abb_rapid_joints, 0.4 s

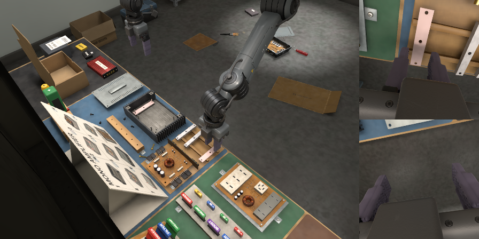R joints -53 12 -12 124 8 -70 9, 110 -220 172, 0 0 -100, 0 -100 0, 94. L joints -31 4 8 94 -18 -62 12, 199 305 56, 0 0 -100, 2 -100 0, 31. Torso joints 767. Base. Camera 645 706 868, -40 -53 -75, -74 66 -7
T_ROB_R: MoveAbsJ [-52.8,11.9,-12.0,123.7,7.9,-69.7,9.3], vmax, fine, tool0;
T_ROB_R: g_MoveTo 94.0;
T_ROB_L: MoveAbsJ [-30.8,4.4,8.2,93.5,-17.7,-62.1,11.9], vmax, fine, tool0;
T_ROB_L: g_MoveTo 31.3;
Set_torso [767.0];
Set_base [0.0,0.0,0.0];

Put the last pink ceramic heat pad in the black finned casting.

T_ROB_L: MoveAbsJ [-26.1,5.7,5.9,85.0,-15.0,-58.4,11.1], vmax, fine, tool0;
Set_base [0.1,0.0,0.0];
